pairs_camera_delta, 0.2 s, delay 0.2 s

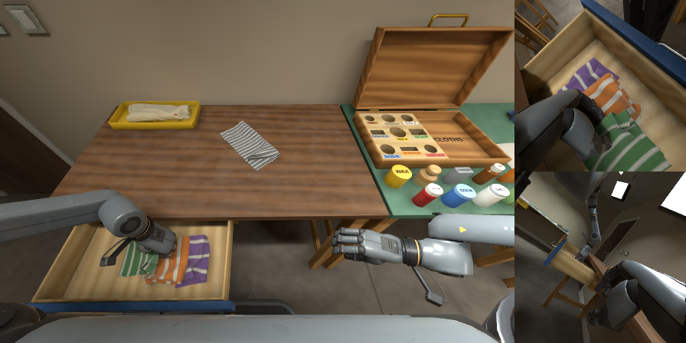R 238 224 547, -53 38 76, -80 -53 -29, 34, tips 17 21 124, 26 72 124, 6 72 124, -15 72 121. L -321 251 618, -52 52 67, -85 -31 -42, 26, tips 17 -25 123, 25 -68 125, 6 -67 125, -15 -69 121. Base. Head 0 52. Camera 1415, 0 -62 -79

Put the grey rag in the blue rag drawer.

R: position x=+0 y=+0 z=+0 grip=+1 thumb thumb_x=+0 thumb_y=-1 thumb_z=-1 index index_x=+0 index_y=+0 index_z=+0 ring ring_x=+0 ring_y=+0 ring_z=+0 | L: position x=+20 y=-4 z=-5 rotation rx=+0.0 ry=+4.6 rz=-3.6 grip=+6 thumb thumb_x=+0 thumb_y=+2 thumb_z=+0 index index_x=+0 index_y=-3 index_z=+0 middle middle_x=+0 middle_y=-4 middle_z=+0 ring ring_x=+0 ring_y=-2 ring_z=+0 | base forward=+0 left=+0 turn_left=+0.0 | head pan=+0.1 tilt=-0.1
